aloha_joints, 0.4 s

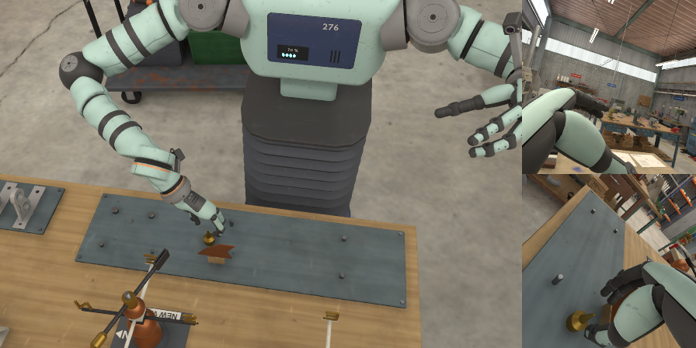R joints 35 65 -48 116 95 -58 -10, 393 -183 69, 0 0 -100, 31 95 0, 37, tips 13 15 104, 20 65 105, 5 64 106. L joints 54 77 -10 115 87 -43 93, 506 196 565, 34 -89 -29, -88 -20 -42, 81, tips 13 10 103, 18 -89 104, 3 -89 105. Torso joints 283. Base. Camera 943 23 997, -61 -9 -79, -15 99 0
[0.951, 1.336, -0.169, 2.005, 1.524, -0.745, 1.616, 1.00, 0.013, 0.010, 0.103, 0.018, -0.089, 0.104, 0.003, -0.089, 0.105, 0.616, 1.143, -0.834, 2.029, 1.664, -1.004, -0.171, 0.46, 0.013, 0.015, 0.104, 0.020, 0.065, 0.105, 0.005, 0.064, 0.106, 0.283, 0.000, 0.000, 0.000]

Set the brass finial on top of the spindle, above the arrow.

[0.951, 1.336, -0.170, 2.004, 1.524, -0.745, 1.615, 1.00, 0.013, 0.010, 0.103, 0.018, -0.089, 0.104, 0.003, -0.089, 0.105, 0.610, 1.135, -0.837, 2.016, 1.659, -0.999, -0.180, 0.46, 0.012, 0.015, 0.104, 0.020, 0.065, 0.105, 0.005, 0.064, 0.106, 0.283, 0.000, 0.000, 0.000]
